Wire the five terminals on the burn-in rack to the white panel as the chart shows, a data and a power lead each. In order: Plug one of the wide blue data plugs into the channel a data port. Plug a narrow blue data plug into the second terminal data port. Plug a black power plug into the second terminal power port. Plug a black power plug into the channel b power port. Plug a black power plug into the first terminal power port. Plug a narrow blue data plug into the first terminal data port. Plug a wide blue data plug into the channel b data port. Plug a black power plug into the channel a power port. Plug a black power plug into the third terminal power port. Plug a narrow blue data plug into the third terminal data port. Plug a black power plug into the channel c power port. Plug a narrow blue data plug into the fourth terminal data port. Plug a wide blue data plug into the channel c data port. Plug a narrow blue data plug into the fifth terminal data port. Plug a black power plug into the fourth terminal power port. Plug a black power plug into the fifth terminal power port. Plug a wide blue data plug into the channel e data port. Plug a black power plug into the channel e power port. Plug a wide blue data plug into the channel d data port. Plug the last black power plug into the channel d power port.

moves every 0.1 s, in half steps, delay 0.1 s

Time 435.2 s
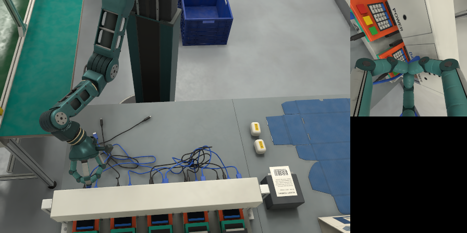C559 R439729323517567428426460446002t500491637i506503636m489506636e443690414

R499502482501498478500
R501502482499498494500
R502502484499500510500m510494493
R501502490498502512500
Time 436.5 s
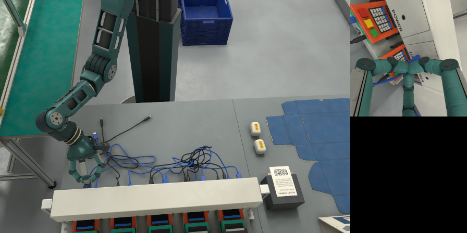C559 R438729323519566428425462445001t500492637i506503636m490506637e442691415

R499494508t500494498i505503499m498501498
R500488514t500487500i512507501m492505500
R499474522t500486501i513508501m490506501
R498466526t500491501m492504502
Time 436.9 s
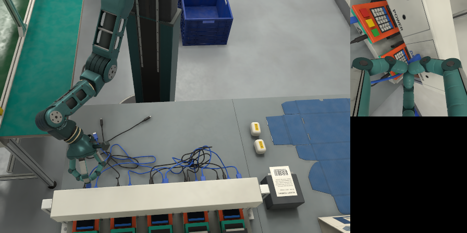C559 R438727325519567428425462445015t500483636i512507636m486508635e442692417

R499476518t500497500
hold
R500500500
hold
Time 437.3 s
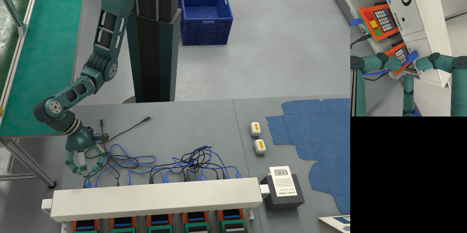C559 R438723328519567428425462445028t500478637i519511636m481511637e442693418

R500498500498500502500t500498500i502501501m498501500
R499492504493498505500t500492500i507504501m493504500
R500488512486496510500t500488503i512507505m489506504
R499482520480494515500t500487508i514508510m486508510
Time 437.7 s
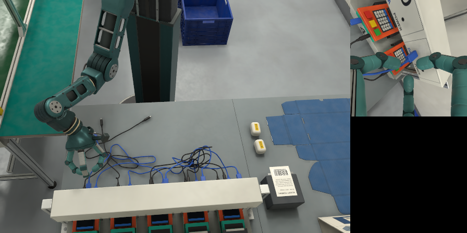C559 R438722329518565426427458446037t500473637i523513637m477513637e443695420

R500478526475490521500t500490509
R498480530474488524500
R497486534474488524500m499501502
R498492538478486527500t500499501
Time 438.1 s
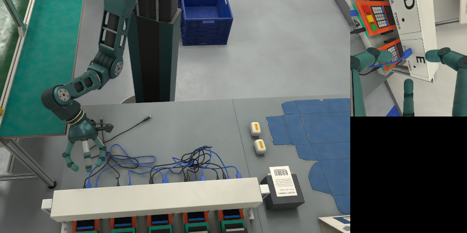C559 R437717334514553416439438450063t500461646i535520647m465520647e447701430

R498498540480486527500
R498502540484484528500
R496506540485482530500
R496510538487480530500
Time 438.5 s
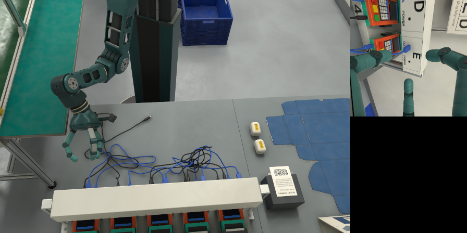C559 R437716342514545412457423454064t500460647i535520647m465520647e450704437

R497512536491480531500
R499514534494480529500
R499514532494480529500
R497516532496478530500
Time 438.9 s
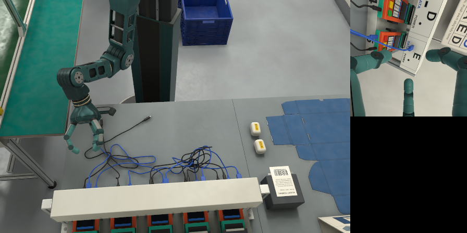C559 R437719351518542411486411456064t500460647i535520647m465520647e455708447

R496516530498478530500
R498516528500478528500
R498516526502478529500
R498518524502476529500
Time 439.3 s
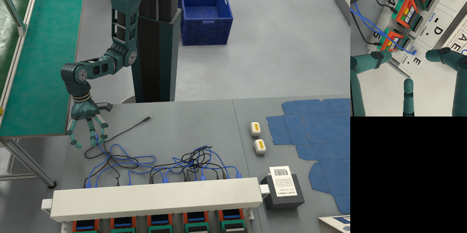C559 R436723357524545414513411457064t500460647i535520647m465520647e457709451

R498516524502476529500
R498516524504474527500
R499516522504474527500
R497516520506474527500
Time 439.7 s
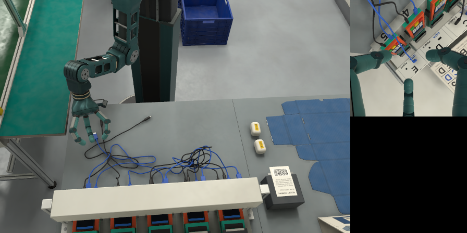C559 R436726363530552420539417460064t500460647i535520647m465520647e458709453

R497516520506474525500
R499516520506474525500
R499518520508474526500
R499516518511474524500
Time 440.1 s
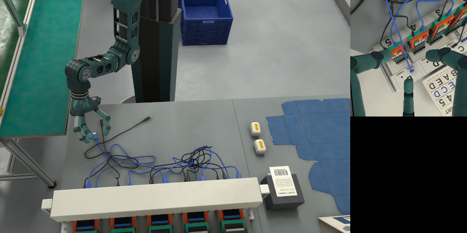C559 R436730367533562429561429466064t500460647i535520647m465520647e459709453

R499516518511474522500
R499516518511472522500
R499516518511472522500
R497516518511472522500
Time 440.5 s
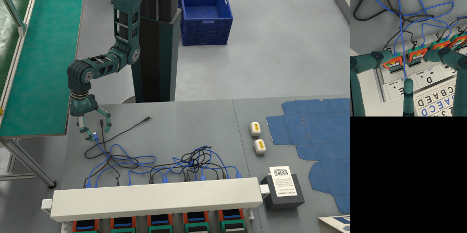C559 R436734372536573442578443476064t500460647i535520647m465520647e459709453

R499516518511472522500
R499516518513472522500
R500516516513472520500
R500516516515472518500
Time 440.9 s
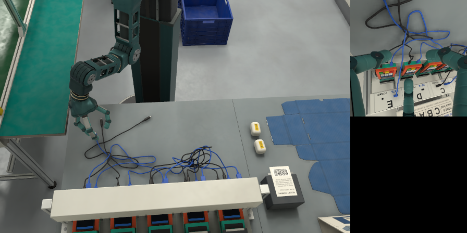C559 R435738376534584457590458489064t500460647i535520647m465520647e459709453

R500514516515472518500
R500514516515472518500
R499516518515472518500
R501516518518472517500
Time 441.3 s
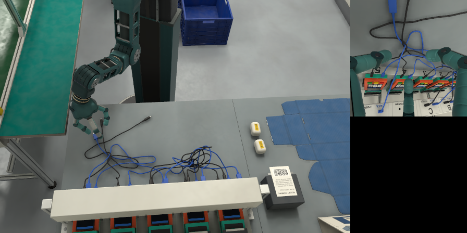C559 R435741380529592473596471505064t500460647i535520647m465520647e460709452

R501516518518470517500
R500516516518470515500
R500518516520472515500
R502516516520472515500
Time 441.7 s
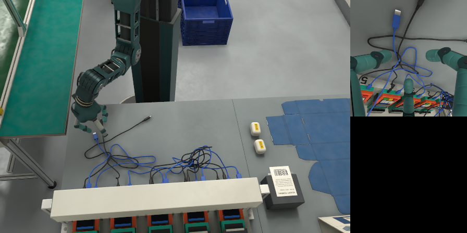C559 R435745384522597492595480523064t500460647i535520647m465520647e460709451

R502516516520472513500
R499518518520474513500
R499518518520474513500
R501518518523472511500
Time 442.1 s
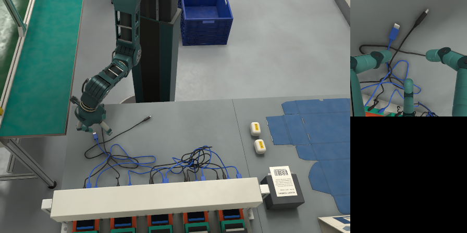C559 R435749389511599511591485539064t500460647i535520647m465520647e461709450

R501520518525472510500
R502520516525474510500
R502520516525474510500
R502520516525474510500
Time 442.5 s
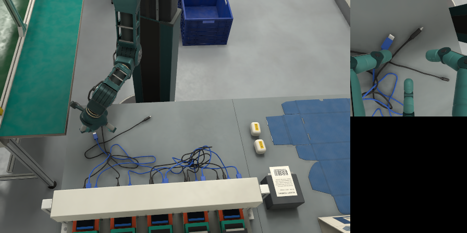C559 R435753393500595530583483554064t500460647i535520647m465520647e462709449

R500522516525476508500
R500522514523480507500
R500520512521482505500
R502520502516488502500
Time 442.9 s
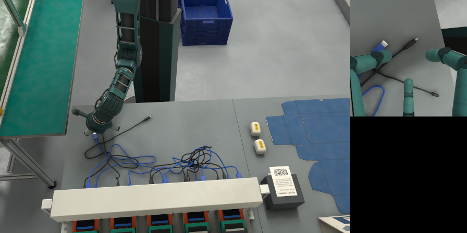C559 R435758397488588546574477564064t500460647i535520647m465520647e463708447

R503520492510494501500
R503514490
R501504496
hold
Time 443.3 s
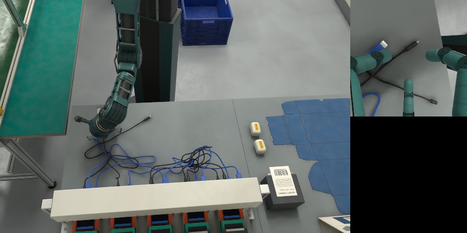C559 R435761396485584551571473565064t500460647i535520647m465520647e463708444

hold
R497504506500502500500t500502497i497498496m502499496
R493510509t500506493i492496490m507496490
R492510511500504500500t500512490i490494490m510494490
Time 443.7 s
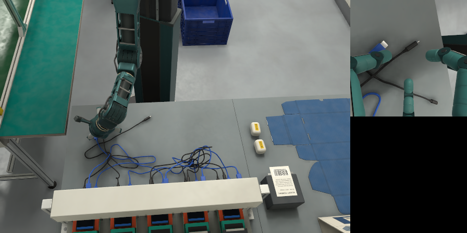C559 R435761397485585551571473565062t500461646i534520646m466520646e463708444

R492510511500504500500i490494494m510494494
R492510511500504500500i491495498m509495498
R492510511500504500500t500502499i495497500m505497499
R493508509498504500500t500503500i495497500m505497500
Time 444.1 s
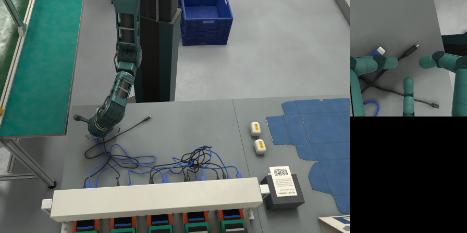C559 R433763399487585552573473563035t500473637i521512637m478512637e462708446

R493508509498504500500t500505500i496498500m504497500
R493510509500504500500t500506500
R492510511500504500500t500505500
R492510511500504500500t500501500
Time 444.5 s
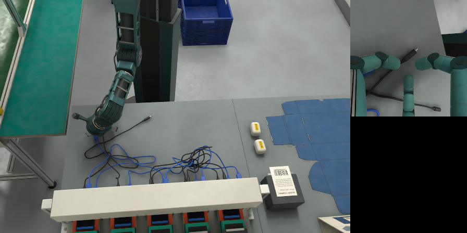C559 R431765401488585552575473560025t500478637i517510637m483510637e462708447

R492510511t500501499i496498498m504498498
R495516507t500502500i499500500m501500500
R498522502t500502499i497498498m503498498
R500520500t500502500i502501500m499501500
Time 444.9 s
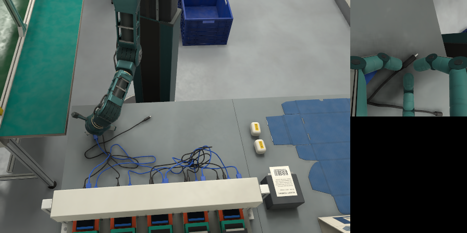C559 R430769403489585552576473559020t500480636i515509636m485509636e462708448

R500514498
R500508500i502501501m498501501
hold
Rt500499501m497501502
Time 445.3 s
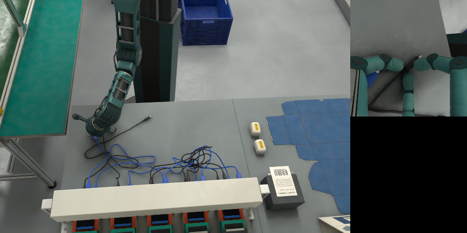C559 R430770403489585551576474560019t500482636i516509636m485508635e462708448

hold
Rt500502501i498499501m500500502
Rt500505500i496498500m503498501
Rt500505500
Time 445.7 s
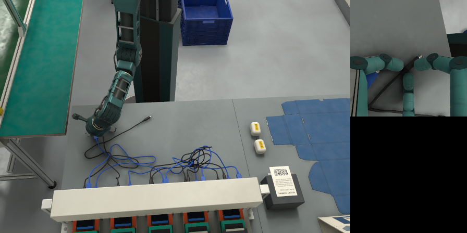C559 R430770403489585551576474560018t500482636i516509637m486508636e462708448

Rt500505500i495497500m504498501
Rt500504500m504498500
Rt500504500i496498500m504498500
Rt500499500i499500500m504498500
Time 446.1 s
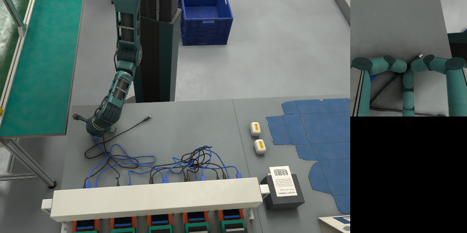C559 R430770403490585551576474560009t500488637i512507637m489506636e462708448

Rt500500499m501500500
Rt500503498i495497497m504498497
Rt500504498
hold
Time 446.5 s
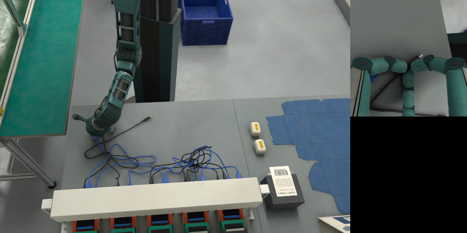C559 R430770403489585551576474560007t500488636i511506636m490506636e462708448

Ri498499499m504497497
Rt500504497m505497496
Rt500505497i499499500m506496496
Ri498499500m507496495
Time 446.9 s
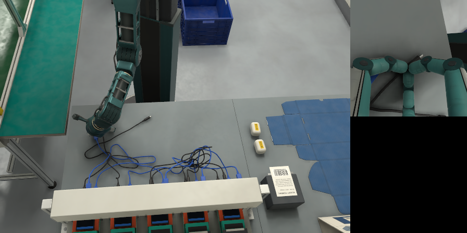C559 R430771403490585551576473560005t500489636i508505634m490506636e462708448

R498504502t500506496
R498498502t500506495i497498499m508495493
R500490502
R500478502t500507495i497498499m509494493
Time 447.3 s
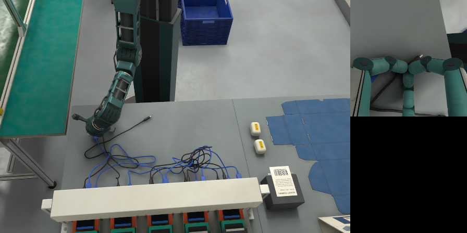C559 R430770403489585552576473559004t500489636i508504634m490506636e462708448

R500468500500502500500t500505497i496498498m508496495
R500464500496504499500
R500464500492506501500t500506497
R498466498484512500500i497498499
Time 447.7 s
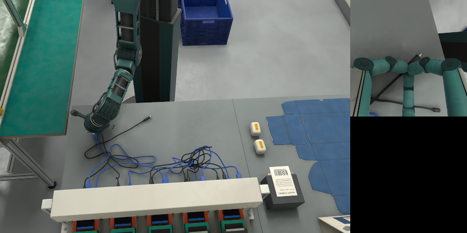C559 R430762403491587549577476558002t500490636i506503633m491505636e462709450

R497470493476520496500
R497474491472524496500
R498476490472526496500
R498478488475526494500t500506496i497498498m508495494
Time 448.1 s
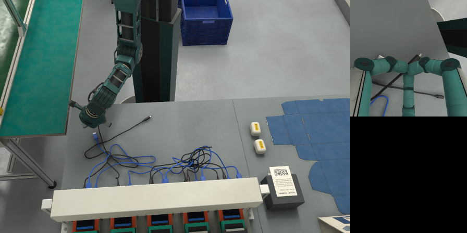C559 R430757400500595532586484549002t500490637i506503634m491505637e462709454

R496480483475526492500
R497480481477526493500
R496480483477528493500
R496482483477528491500
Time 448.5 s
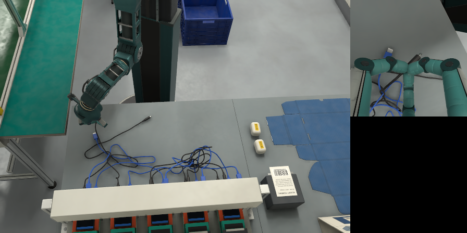C559 R429752396509599513593487533002t500490637i506503634m491505637e462709455

R496484483479528491500
R496484483479530489500
R497484481479530489500
R497484481479528489500
